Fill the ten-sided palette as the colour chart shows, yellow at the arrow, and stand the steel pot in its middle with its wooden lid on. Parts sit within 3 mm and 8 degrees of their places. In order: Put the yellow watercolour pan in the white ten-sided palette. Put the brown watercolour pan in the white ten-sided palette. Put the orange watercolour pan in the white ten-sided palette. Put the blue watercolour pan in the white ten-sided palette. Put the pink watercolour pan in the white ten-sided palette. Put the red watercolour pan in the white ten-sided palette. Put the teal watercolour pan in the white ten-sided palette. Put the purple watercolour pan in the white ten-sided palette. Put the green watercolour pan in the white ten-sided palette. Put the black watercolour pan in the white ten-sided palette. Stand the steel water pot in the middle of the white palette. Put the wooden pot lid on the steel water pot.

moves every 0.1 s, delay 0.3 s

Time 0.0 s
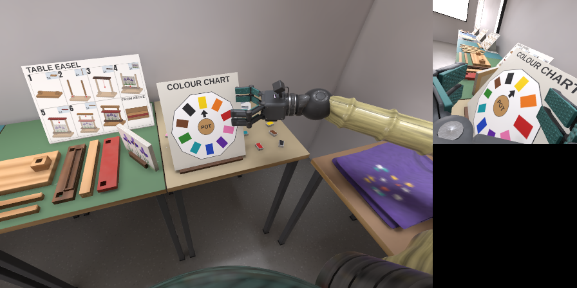C544 R513583384402512516517499599112e670582308

hold
R500498500
R500495500e500496500
R499492500e500491500
R499488499e500487500
R499483499e500483500
R499481499e500482500
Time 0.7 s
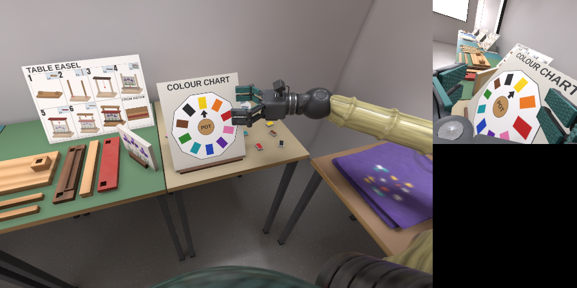C544 R513583384402512517517499599112e670582308

R499476500e500479500
R500473500e500477500
R500474500e500478500
R499478500e500480500
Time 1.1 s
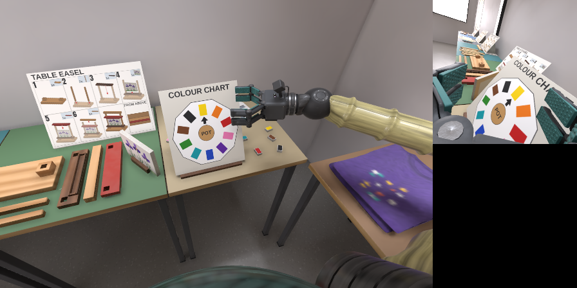C544 R513582384402512517517499599112e670582308

R499480500e500479500
R499478499e500477500
R500478499e500478500
R500482499e500483499
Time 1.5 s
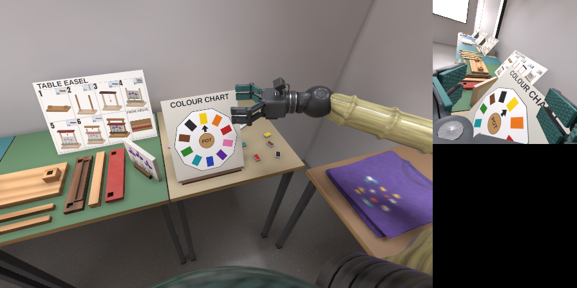C544 R513582384402512517517499599112e670583308

R499482500e500482500
R499478500e500478501
R499481499e500481500
R499484499e500485500
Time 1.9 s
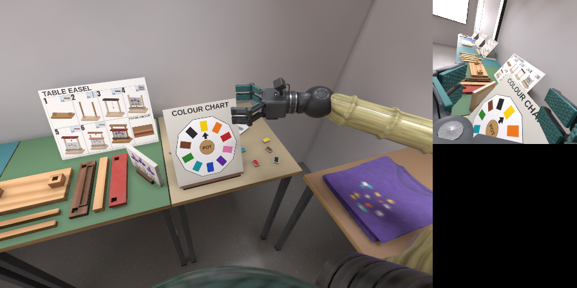C544 R513581384402512517517499599112e670582308

R500484500e499484500
R500481500e500481500
R499481500e500481500
R499482499e500482500
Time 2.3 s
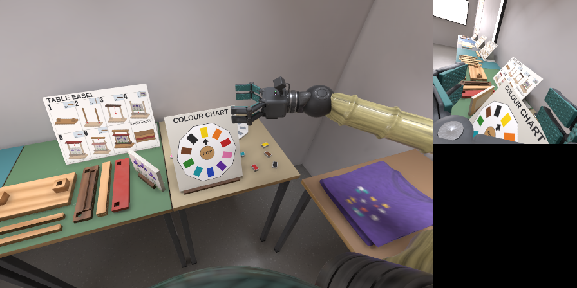C544 R513581384402512517517499599112e670582308

R499481500e500482500
R499482500e500481500
R499478500e500478500
R500476499e500477499
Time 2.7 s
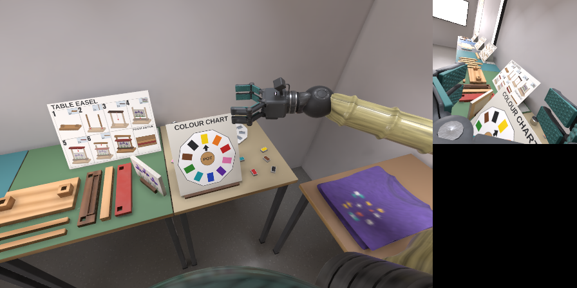C544 R513581384402512517517499599112e670583308

R499477499e500477500
R499478499e500478500
R499478500e500478500
R500477500e500478500
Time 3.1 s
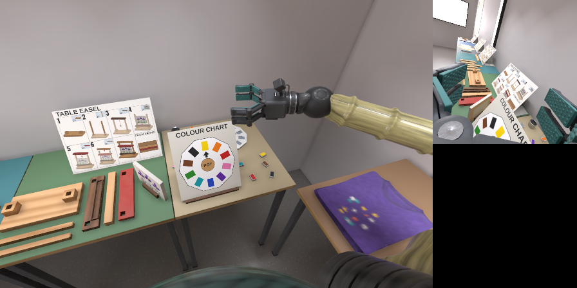C544 R513582384402512517517499599112e670582308

R500479499e500479499
R499480499e500479500
R499478500e500479500
R499480500e500478500
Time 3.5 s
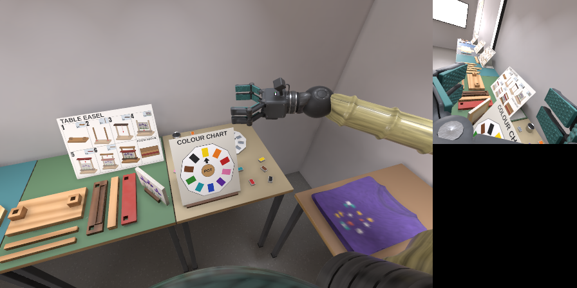C544 R513581384402512517517499599112e670583308

R499483500e500478500
R499487499e500483500
R499490499e500490500
Re500496500
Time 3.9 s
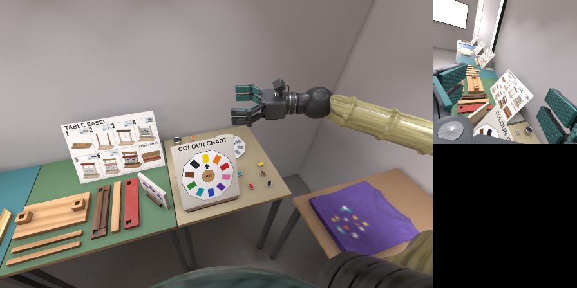C544 R513583384402512517517499599112e670583308

R500498500
hold
hold
hold
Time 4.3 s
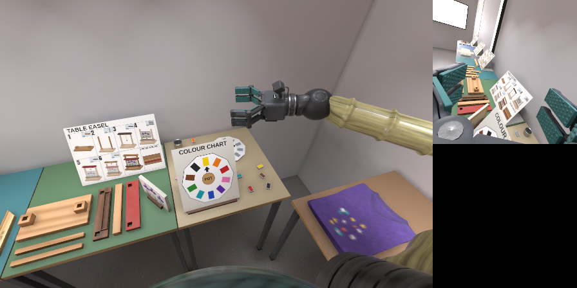C544 R513583384402512517517499599112e670582308

B504500503
B515500510
B529500520
R495502505 B541501529
B551502536
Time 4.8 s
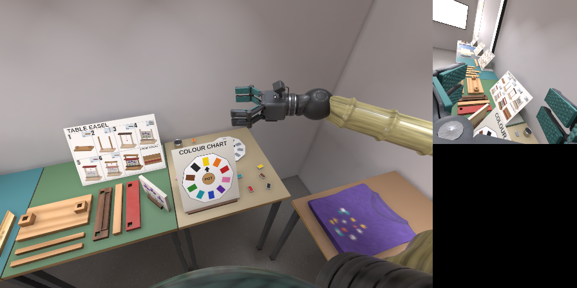C543 R513582385402511517517499599112e669582310

B557502539
B559502540
R497499498 B558502540
B553502536
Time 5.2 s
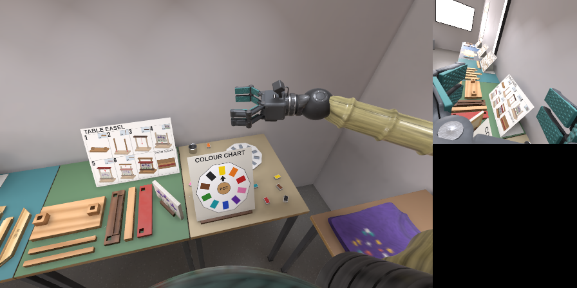C544 R513583384402512517517499599112e666582313

B544501530
R500498496 B532501521
B517500512
R504497496
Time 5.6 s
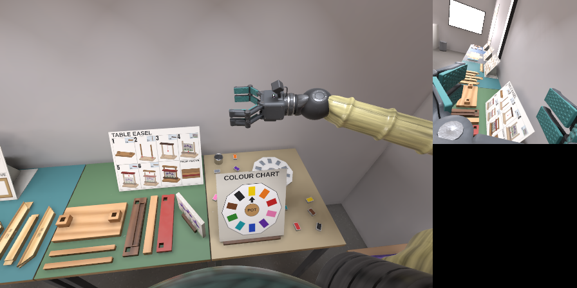C544 R512583384402512516516500599112e667581311

R505498497
hold
hold
hold
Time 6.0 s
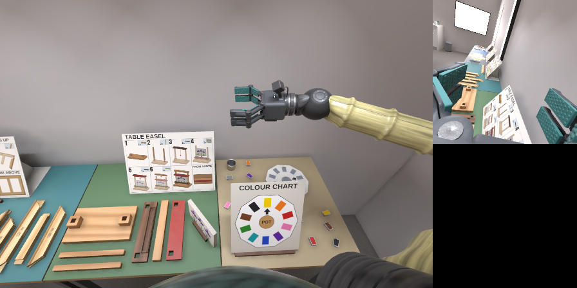C543 R513583384402512516517499599112e669582309

hold
hold
hold
hold
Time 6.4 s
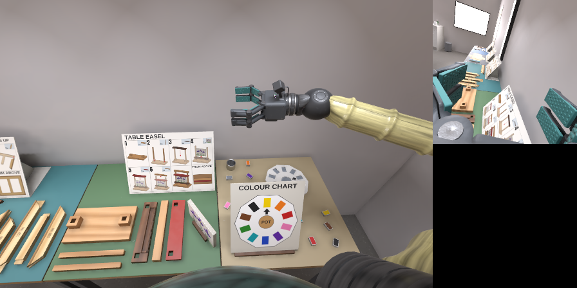C544 R513583384402512516517499599112e670582308

hold
hold
R501499501500501501500
R503500504499502502500
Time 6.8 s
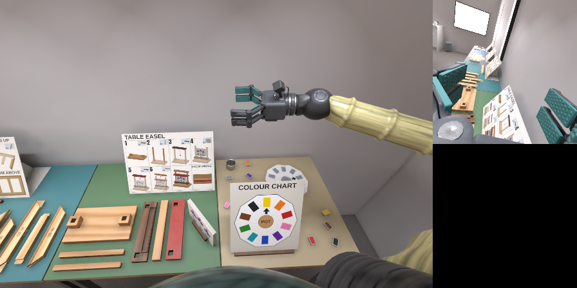C544 R513583384402512517517499599112e670582308

R505501507498504503500
R507501510497506504500
R510502513496507505500e502502493
R513504517496509506500e503503491
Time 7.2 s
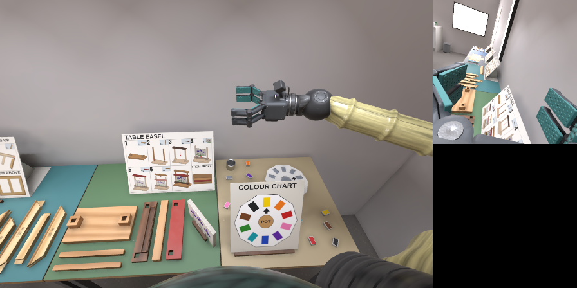C544 R514583386402510519519501598112e670583307

R517508521495511506500e505504488
R522511523494513506500e505504486
R527515525493515505500e505504484
R531520527492517504500e505505483
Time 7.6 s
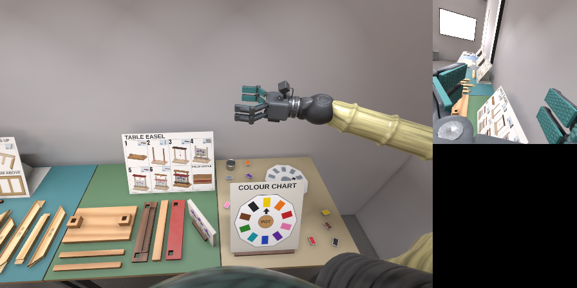C544 R521585394405503532532510594112e672585303

R535526527491519502500e506503481
R540532526489520501500
R545539524488520499500e506504478
R548545520487520497500
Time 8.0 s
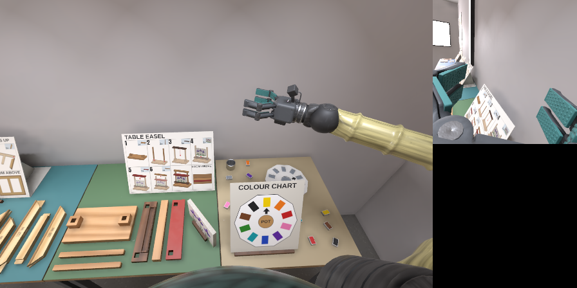C544 R534594405416503554553523582112e674586296

R552552514484520495500e506497477
R555558506483519492500e505497476
R560567498483517487500e506497473
R564572488484514483500e505496471
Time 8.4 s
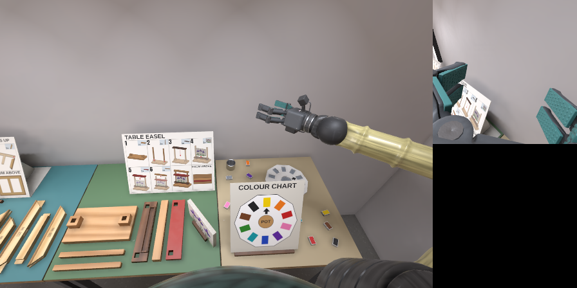C544 R555613414435518574574535557112e676587286

R563571480484511481500e505495471
R560567472483508480500e504494473
R556563466482505481500e503494475
R551556461482503483500e502493477
